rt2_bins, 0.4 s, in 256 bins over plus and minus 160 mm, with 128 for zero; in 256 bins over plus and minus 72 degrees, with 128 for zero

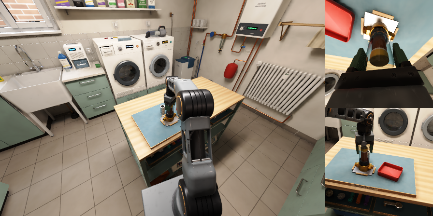R 565 -97 162, 0 0 -100, -64 77 0, 65. Camera 20 140 656, 72 -24 -66, -31 -95 0

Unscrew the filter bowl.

0 128 128 128 128 128 70 125
